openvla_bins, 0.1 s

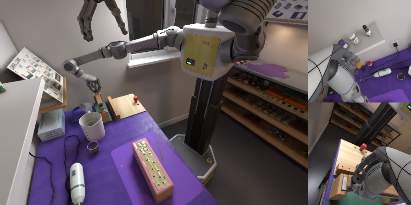R -437 -91 1073, 2 81 58, 99 -9 9, 18, tips 16 34 134, 28 69 135, 6 66 135, -11 46 61. L -149 -218 450, 1 82 58, 74 -39 54, 104, tips 9 10 133, 25 -112 135, 6 -113 135, -11 -113 131. Base. Camera 687, -1 -82 -58

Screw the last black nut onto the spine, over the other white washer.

128 128 128 128 128 128 6 127 121 131 129 133 130 128 131 130 128 128 128 128 128 128 128 128 128 255 128 128 128 128 128 128 128 128 128 128 128 128 128 128 128
